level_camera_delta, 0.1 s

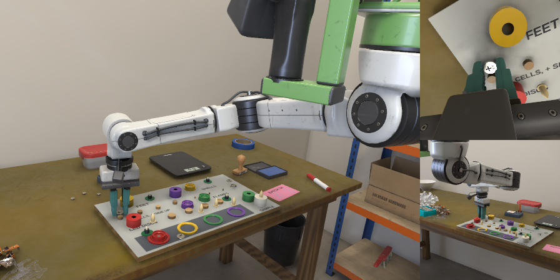R -212 460 812, 0 100 0, 92 0 39, 19. Camera 1234, 2 29 96, 100 -7 0

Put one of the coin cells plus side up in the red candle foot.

R509479492500496500495
